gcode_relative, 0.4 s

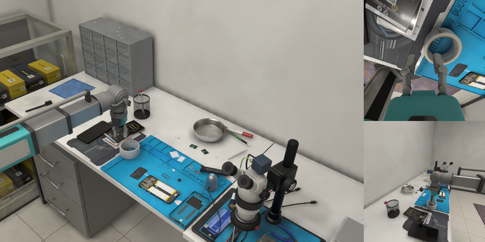R 567 489 90, 0 5 -100, 95 -30 -2, 30. Camera 683 -737 1016, 9 81 -58, 100 -9 3

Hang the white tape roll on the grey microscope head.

G91 G1 X-1.1 Y-9.8 Z0.2 A-2.1 B-0.3 C-1.6 S30.0
